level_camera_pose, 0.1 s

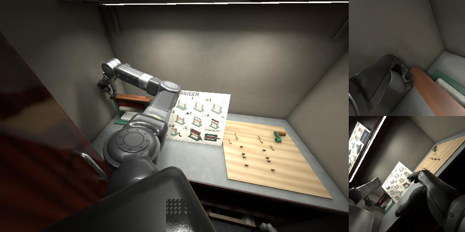R 197 407 -10, -68 -6 73, 73 -3 68, 96, tips 15 -12 123, 21 106 124, 4 106 125, -13 107 122, -28 104 102. L -390 380 638, -8 100 2, 86 8 -50, 19, tips 15 -23 125, 15 -71 126, 6 -44 74, -10 -40 66, -21 -39 60. Base. Head 63 41. Camera 588, 0 66 75, 100 0 0
R549602247432494573573497568096t500500500i500500500m500500500r500500500l500500500 L403595409492600502586508450019t500500500i500500500m500500500r500500500l500500500 B500500500 E500500

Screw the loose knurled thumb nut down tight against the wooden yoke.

L403595410492600502599508491019i499500500
